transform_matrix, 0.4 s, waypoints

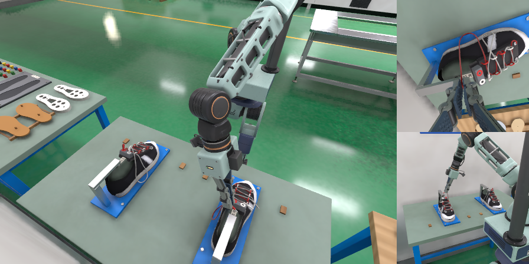R 633 179 193, 15 32 -93, -99 10 -13, 5. Base. Camera 892 206 698, -64 -30 -71, -44 90 2
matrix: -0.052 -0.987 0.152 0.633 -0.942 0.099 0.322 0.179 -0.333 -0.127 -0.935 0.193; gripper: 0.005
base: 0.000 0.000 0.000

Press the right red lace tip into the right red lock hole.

matrix: -0.153 -0.952 0.266 0.608 -0.977 0.106 -0.183 0.187 0.146 -0.288 -0.946 0.201; gripper: 0.000
